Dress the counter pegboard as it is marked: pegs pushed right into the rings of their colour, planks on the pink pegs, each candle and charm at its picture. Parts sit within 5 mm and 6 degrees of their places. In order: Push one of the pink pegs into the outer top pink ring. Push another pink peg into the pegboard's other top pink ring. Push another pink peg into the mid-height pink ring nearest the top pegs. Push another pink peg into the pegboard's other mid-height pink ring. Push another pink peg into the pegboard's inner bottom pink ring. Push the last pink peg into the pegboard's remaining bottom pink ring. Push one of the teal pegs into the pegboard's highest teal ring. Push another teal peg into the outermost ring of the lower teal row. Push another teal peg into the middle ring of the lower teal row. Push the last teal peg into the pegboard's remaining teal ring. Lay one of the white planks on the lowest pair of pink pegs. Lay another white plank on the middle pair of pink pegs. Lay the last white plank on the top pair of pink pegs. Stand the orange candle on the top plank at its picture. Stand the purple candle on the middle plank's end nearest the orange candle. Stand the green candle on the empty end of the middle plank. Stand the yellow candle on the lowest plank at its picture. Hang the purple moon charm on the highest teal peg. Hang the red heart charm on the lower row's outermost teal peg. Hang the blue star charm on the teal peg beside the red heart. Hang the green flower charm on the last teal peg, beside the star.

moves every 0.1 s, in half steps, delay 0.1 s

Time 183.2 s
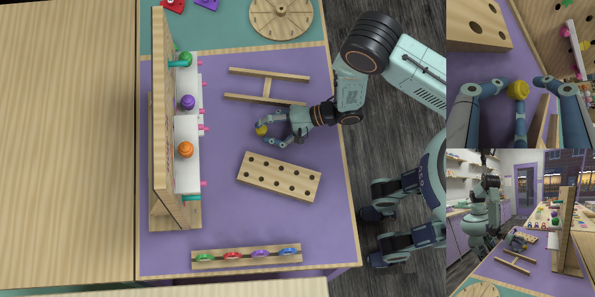C570 R506837390409541497476453585048t500468647i528516647m473516647e559725388

hold
Rt500506500i495497500m506497500
Rt500512500i489494500m511494500
Rt500512500i489494500
Rt500503499i496497499m505497498
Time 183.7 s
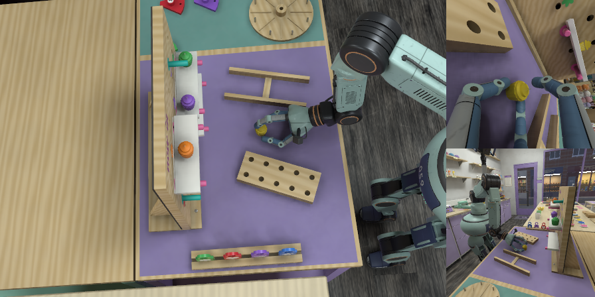C570 R506837390409541497476453585038t500473647i524514647m477514647e559725387

Rt500504497i495497497m508494495
Rt500506496i493496496m510492494
Ri493497496m509493495
Rt500507497i494498497m508493496
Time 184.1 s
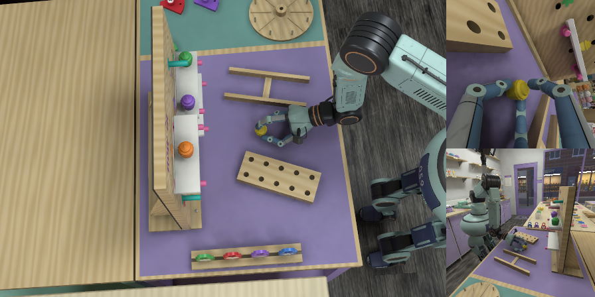C570 R506837390409541497476453585031t500475646i520511646m480513647e559725387

hold
Ri495498498
hold
R500498500
R500482500
